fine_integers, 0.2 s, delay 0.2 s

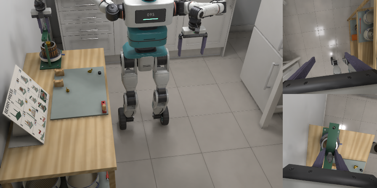R -43 -714 247, 0 1 -100, 0 100 1, 36. L 492 180 335, 0 0 -100, 0 -100 0, 128. Base. Camera 1966 -373 1354, -74 13 -66, 16 99 1
-4335,-71411,24662,-26,-31416,-86,3571,49177,18029,33490,-31404,-7,-20,12800,0,0,0

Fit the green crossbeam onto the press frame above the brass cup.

-4327,-71357,23969,-34,-31421,-67,2023,49186,18122,33464,-31414,-9,-20,12800,-8,0,0
